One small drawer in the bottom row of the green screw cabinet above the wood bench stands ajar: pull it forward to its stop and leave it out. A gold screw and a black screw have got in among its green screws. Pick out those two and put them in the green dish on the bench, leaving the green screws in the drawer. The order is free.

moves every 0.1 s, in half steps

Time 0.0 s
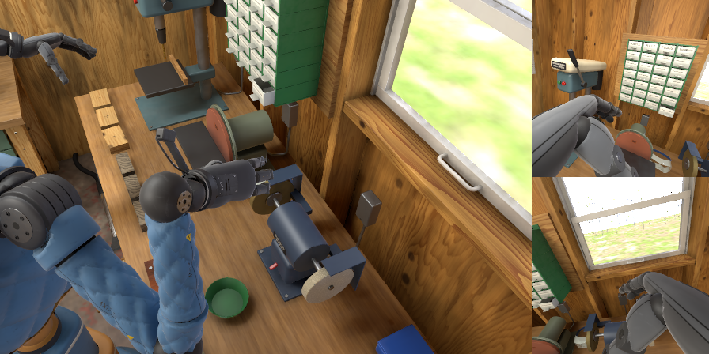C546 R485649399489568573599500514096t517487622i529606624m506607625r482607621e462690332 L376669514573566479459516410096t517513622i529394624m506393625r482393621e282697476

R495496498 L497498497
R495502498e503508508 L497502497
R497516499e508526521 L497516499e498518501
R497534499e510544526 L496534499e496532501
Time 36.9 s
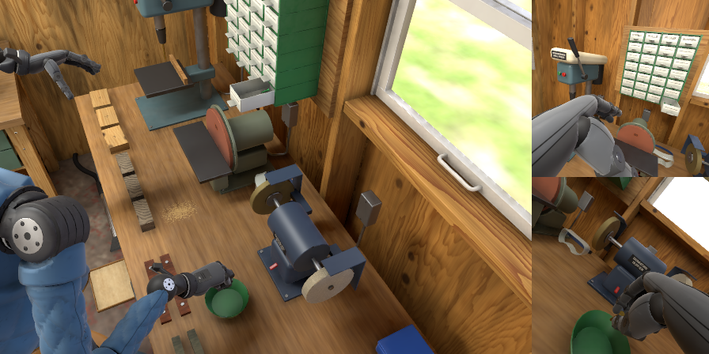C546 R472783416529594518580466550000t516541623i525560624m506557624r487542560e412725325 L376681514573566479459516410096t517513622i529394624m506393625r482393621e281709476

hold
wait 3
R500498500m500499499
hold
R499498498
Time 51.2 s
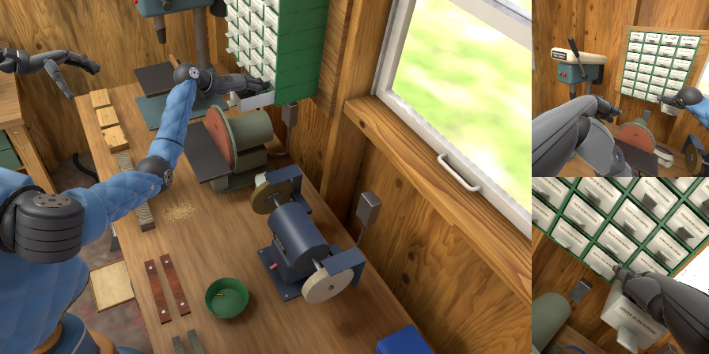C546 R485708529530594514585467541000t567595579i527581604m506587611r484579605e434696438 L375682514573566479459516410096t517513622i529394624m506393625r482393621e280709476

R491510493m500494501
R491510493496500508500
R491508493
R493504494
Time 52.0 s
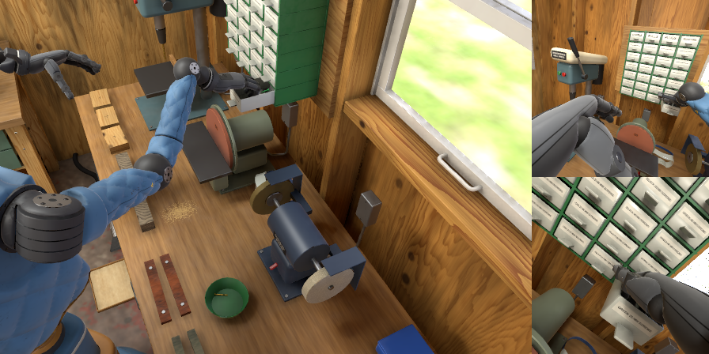C546 R483707528526596512587472541000t567595579i527581604m506582611r484579605e434694439 L376682514573566479459516410096t517513622i529394624m506393625r482393621e280709476

R493474494499500503500m500503499
R490462491498500505500
R486448490498500505500
R484442491498500505500e503466514
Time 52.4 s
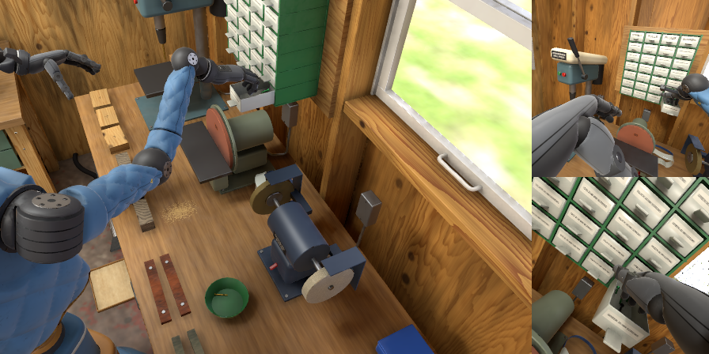C546 R481699527523597511587475542000t567595579i527581604m506584611r484579605e433691441 L376681514573566479459516410096t517513622i529394624m506393625r482393621e280709476

R486444490498500505500e506466511
R490456491
R493472492499500503500
hold
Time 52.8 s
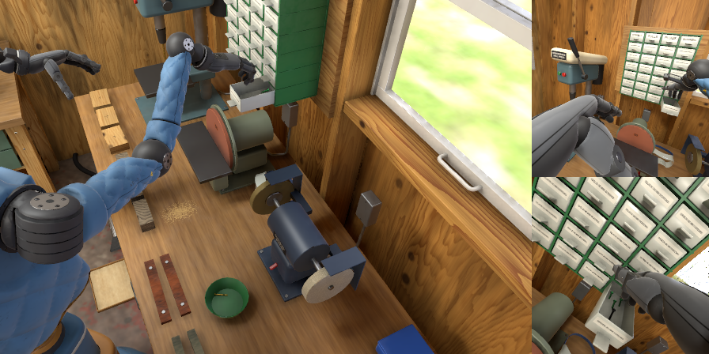C546 R479690526520598509588478542000t567595579i527581604m506584611r484579605e434686442 L375681514573566479459516410096t517513622i529394624m506393625r482393621e280709476

R499494496
hold
hold
R501502497503500497500
R506510500504500492500
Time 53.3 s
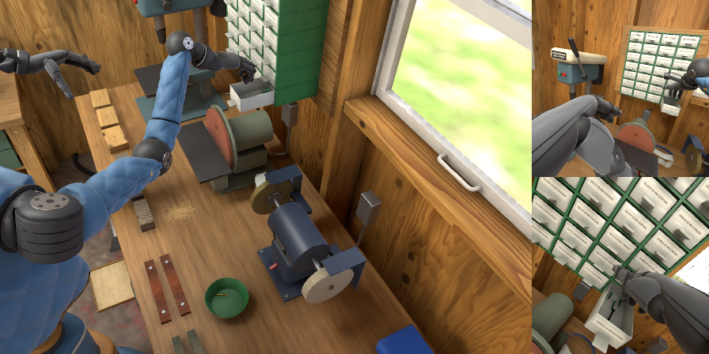C546 R479690526520598510588478542000t567595579i527581604m506584611r484579605e434686442 L375682514573566479459516410096t517513622i529394624m506393625r482393621e280709476

R513522502505500485500
R518532504510500479500
R521538505513500476500
R521538505511500477500
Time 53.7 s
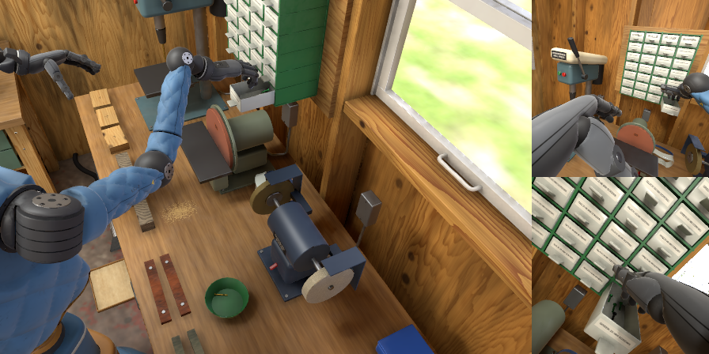C546 R483697528534593516584463540000t567595579i527581604m506584611r484579605e435694439 L375682514573566479459516410096t517513622i529394624m506393625r482393621e280709476

R518536504508500482500
R514534503508500486500
R511532502506500487500
R510532503505500490500
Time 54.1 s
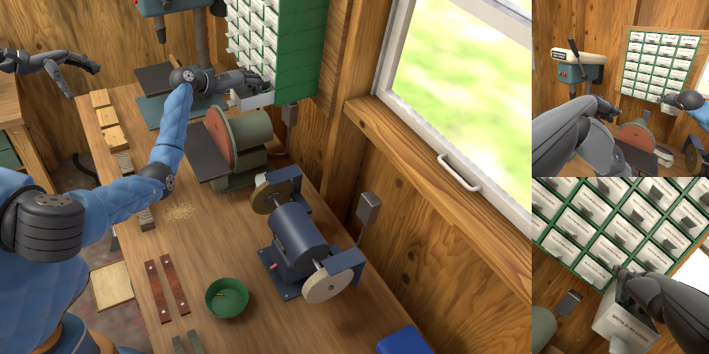C546 R487705529545587521579451538000t567595579i527581604m506584611r484579605e435700435 L376681514573566479459516410096t517513622i529394624m506393625r482393621e280709476

R509524501504500494500
R506516500
R504508499
R501504497t501499500
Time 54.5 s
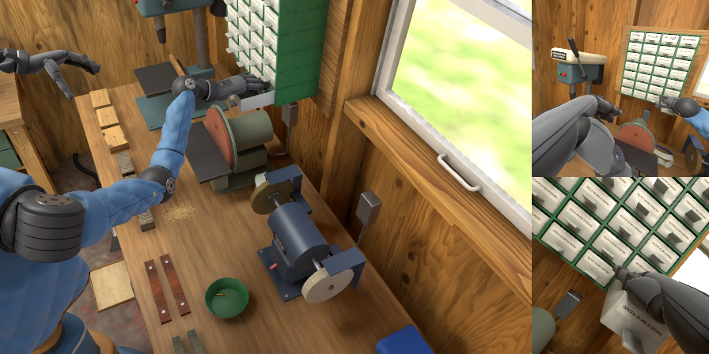C546 R489709530547585523577448536000t567595579i527581604m506584611r484579605e435701434 L375681514573566479459516410096t517513622i529394624m506393625r482393621e280709476

R501506497499500503500
R501508497497500503500t501499500
Rt500499500
hold
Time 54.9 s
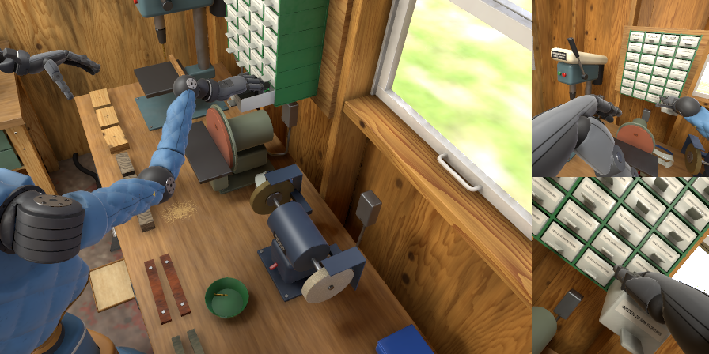C546 R489709530545586523578449537000t566596579i527581604m506584611r484579605e436700434 L375681514573566479459516410096t517513622i529394624m506393625r482393621e281709476

hold
R497506497494500502500t502498501
R495504498492500507500t502499501
R495500498493500509500t502499501
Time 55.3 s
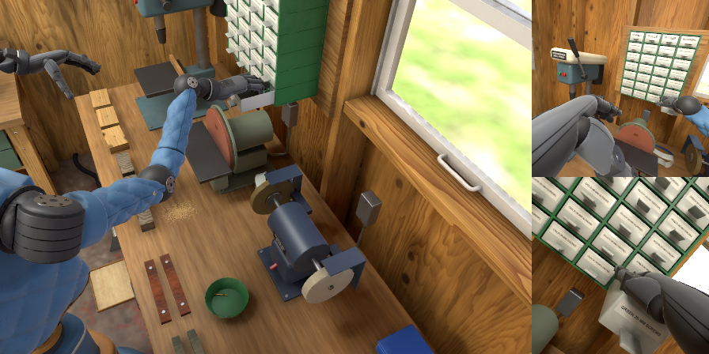C546 R489709530544587522579451537000t565596579i527581604m506584611r484579605e435700435 L376681514573566479459516410096t517513622i529394624m506393625r482393621e281709476

R495498498493500509500t502499501
R497498497493500509500
R499500496495500508500t500500499m500500501
R501502496495500510500t499501499
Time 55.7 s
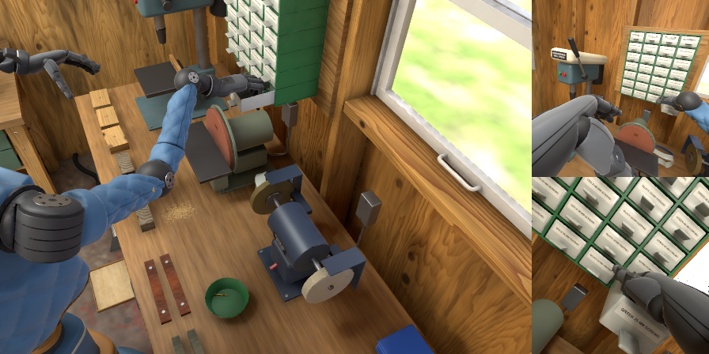C546 R488709530538591518582458539000t567594580i527581604m506585610r484579605e435697436 L375681514573566479459516410096t517513622i529394623m506393625r482393621e281709476

R501502497495500510500
R503504497496500508500
hold
Rm500499500
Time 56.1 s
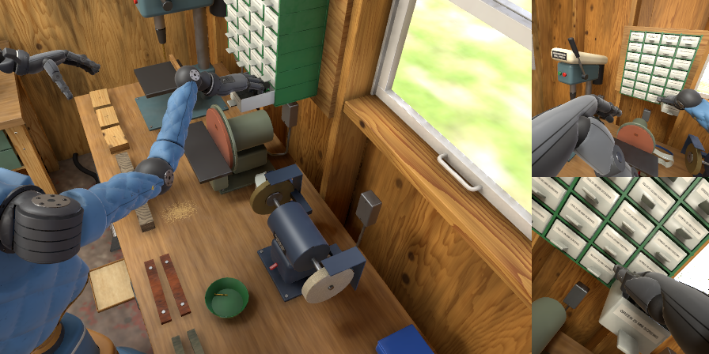C546 R487708530535592517583461539000t566595579i527581604m506585611r484579605e435696437 L375681514573566479459516410096t517513622i529394624m506393625r482393621e281709476

hold
hold
R505504496501500502500m500499501
R505502496506500498500
R505500496507500495500
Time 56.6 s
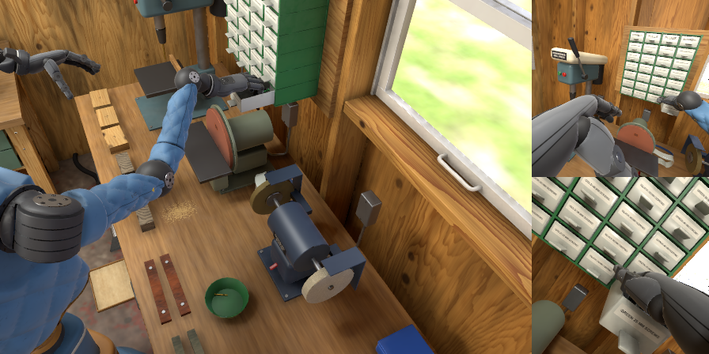C546 R488708530538590520582457538000t566595579i527581604m506583610r484579605e435697436 L375682514573566479459516410096t517513622i529394624m506393625r482393621e281709476

R503498497507500495500
R501500496506500498500m500501501
R501504496503500503500m500502501
hold
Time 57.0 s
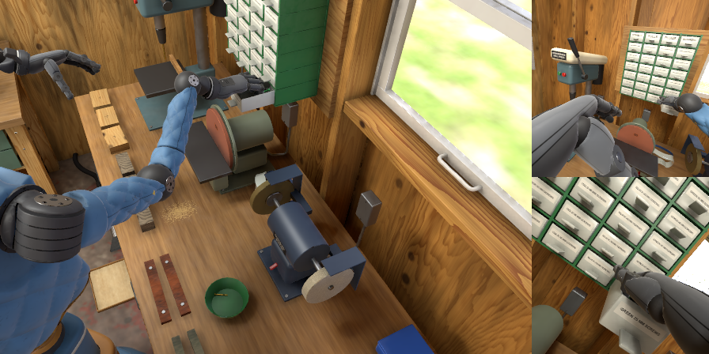C546 R488708530539589523581455537000t566595579i527581604m506585611r484579605e435700435 L375681514573566479459516410096t517513622i529394624m506393625r482393621e280709476

hold
hold
R499502496498500505500
R496500495495500508500
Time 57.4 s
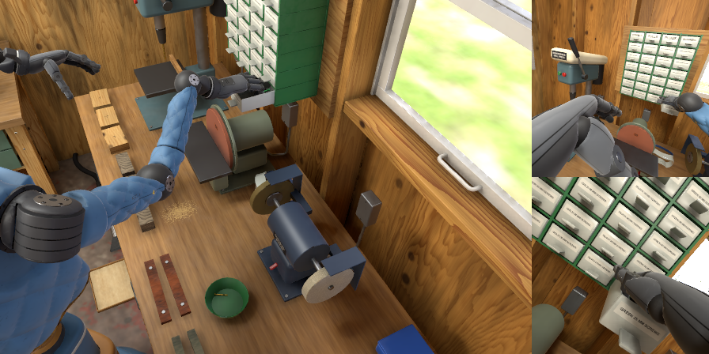C546 R488708530537590522582457537000t566595579i527581604m506586611r484579605e435699435 L375681514573566479459516410096t517513622i529394624m506393625r482393621e280709476

R495500493493500509500
R495500493493500509500
R493500494493500509500
R493500494493500509500m500498500
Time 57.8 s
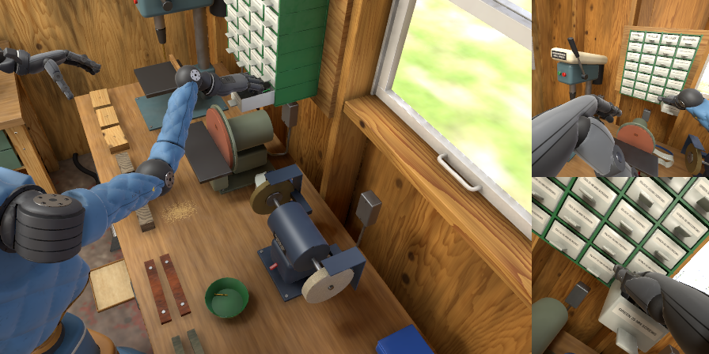C546 R487708530533593518584462539000t566595579i527581604m506587611r484579605e435697437 L375682514573566479459516410096t517513622i529394624m506393625r482393621e280709476

R493500494493498509500
R493500494493500509500m500497500
R493500494494500507500m500497500
R493500494496500506500m500497500
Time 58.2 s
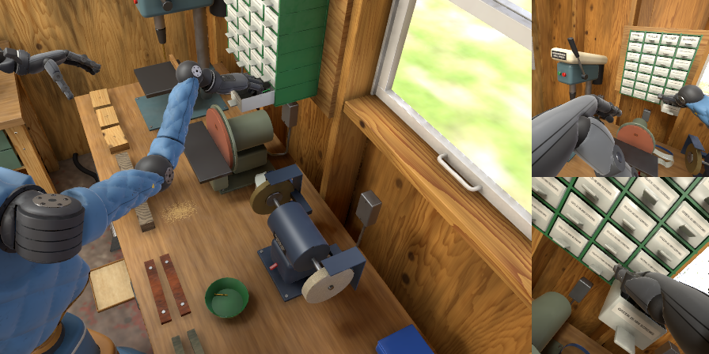C546 R486708529528595514586468541000t566595579i527581604m506585611r484579605e435695438 L375681514573566479459516410096t517513622i529394624m506393625r482393621e280709476

R496500495m500497500
R497500497497500503500
hold
hold
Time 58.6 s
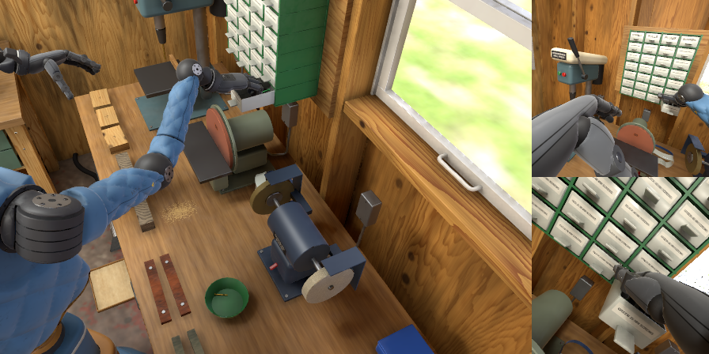C546 R485708529527595513586470541000t566595579i527581604m506583610r484579605e434694439 L375681514573566479459516410096t517513622i529394624m506393625r482393621e280709476

hold
Rm500500501
hold
Rm500501501
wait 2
Rm500501501
R496500495
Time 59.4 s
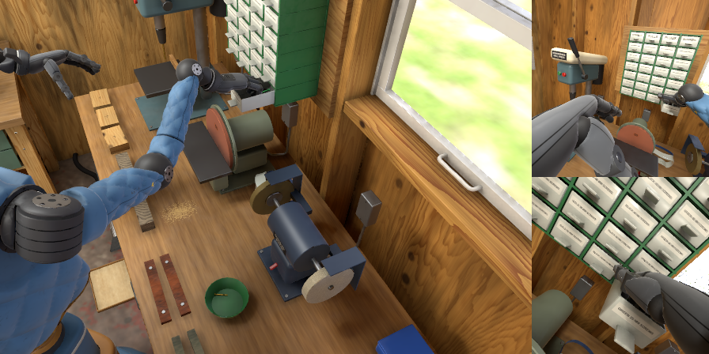C546 R485708529527596513586470541000t566595579i527581604m506584611r484579605e434694439 L375681514573566479459516410096t517513622i529394624m506393625r482393621e280709476

R492502495m500502501
R491502493
R491502493
R492500495499500503500
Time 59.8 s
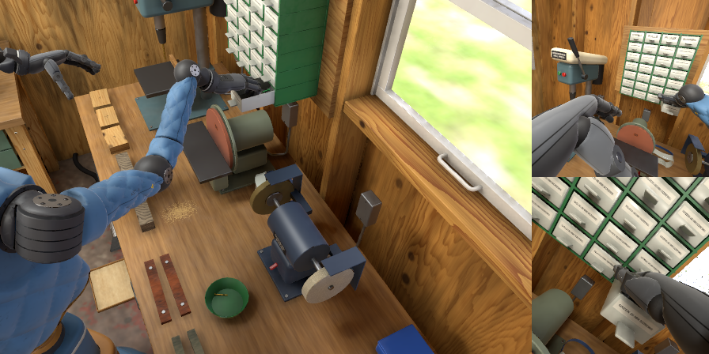C546 R484708528527595513586470541000t566595579i527581604m506586611r484579605e434695438 L375681514573566479459516410096t517513622i529394624m506393625r482393621e280709476

R492494496m500499501
R494486496499500503500
R496478495499500503500m500498500
R496474495499500503500m500499499e508482505
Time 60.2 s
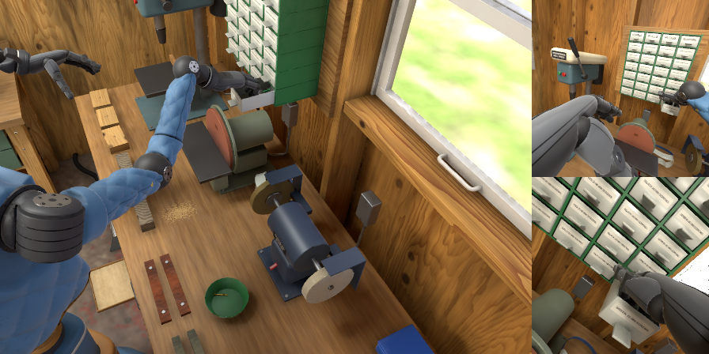C546 R483705528525596512587472541000t566595579i527581604m506585612r484579605e434694439 L376682514573566479459516410096t517513622i529394624m506393625r482393621e280709476

R491466493499500504500
R488454491499500504500
R484442491498498505500
R483442489498500505500
